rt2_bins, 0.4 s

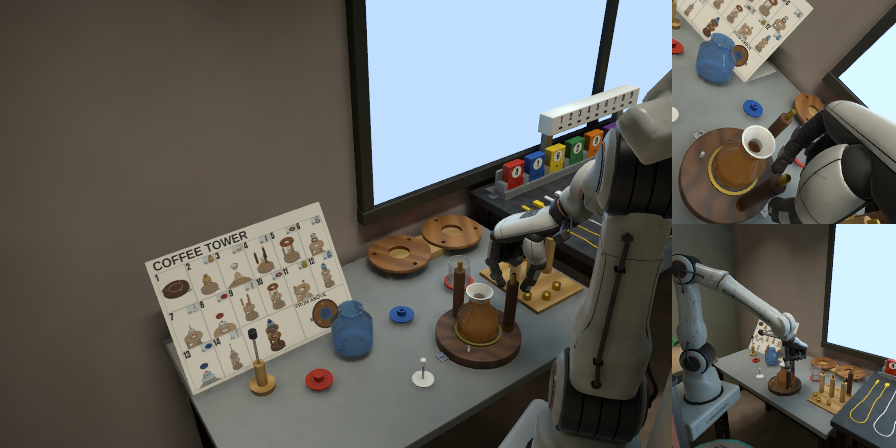R 336 -307 155, 0 1 -100, 100 0 0, 14, tips 14 40 177, 30 88 178, 10 63 98, -14 59 89, -31 57 80. Base. Camera -83 663 935, 59 -62 -52, -75 -66 -7

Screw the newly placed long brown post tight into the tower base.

0 128 128 128 128 128 128 255 131 141 127 127 115 126 128 128 128 128 128 128 128 128 128 128 128 128
